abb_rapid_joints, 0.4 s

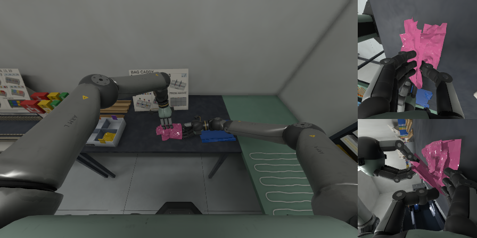R joints 67 35 -111 73 10 46 -117, 573 -2 832, 0 98 -21, 1 -21 -98, 18, tips 0 27 111, 23 63 147, 0 63 147, -23 63 147. L joints 92 4 -120 51 -70 35 -40, 601 65 828, -24 -13 -96, 97 0 -24, 0, tips 0 10 145, 23 -11 147, 0 -8 146, -23 -10 147. Torso joints 708. Base. Head 0 49. Camera 134 -1 1432, 66 0 -76, 0 -100 0
T_ROB_R: MoveAbsJ [66.8,35.2,-110.6,73.2,9.7,46.1,-117.5], vmax, fine, tool0;
T_ROB_R: g_MoveTo 18.3;
T_ROB_R: Set_thumb [0.0,27.2,110.9];
T_ROB_R: Set_index [23.0,63.4,147.3];
T_ROB_R: Set_middle [0.0,63.2,147.5];
T_ROB_R: Set_ring [-23.0,63.2,147.1];
T_ROB_L: MoveAbsJ [92.1,4.1,-120.2,51.1,-70.3,35.5,-40.3], vmax, fine, tool0;
T_ROB_L: g_MoveTo 0.0;
T_ROB_L: Set_thumb [0.0,9.5,144.9];
T_ROB_L: Set_index [23.0,-11.2,146.6];
T_ROB_L: Set_middle [0.0,-7.5,145.8];
T_ROB_L: Set_ring [-23.0,-9.7,146.6];
Set_torso [708.1];
Set_base [0.0,0.0,0.0];
Set_head [0.0,48.8];

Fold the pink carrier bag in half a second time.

T_ROB_R: MoveAbsJ [66.6,35.2,-110.6,73.0,9.7,46.2,-117.4], vmax, fine, tool0;
T_ROB_R: g_MoveTo 20.6;
T_ROB_R: Set_thumb [0.0,27.4,110.8];
T_ROB_R: Set_index [23.0,65.8,146.7];
T_ROB_R: Set_middle [0.0,65.4,147.0];
T_ROB_R: Set_ring [-23.0,66.1,146.3];
T_ROB_L: MoveAbsJ [88.4,-4.2,-129.6,35.5,-69.4,46.0,-45.0], vmax, fine, tool0;
T_ROB_L: g_MoveTo 0.5;
T_ROB_L: Set_thumb [0.0,8.3,144.3];
T_ROB_L: Set_index [23.0,-11.5,146.4];
T_ROB_L: Set_middle [0.0,-2.9,144.5];
T_ROB_L: Set_ring [-23.0,-9.9,146.6];
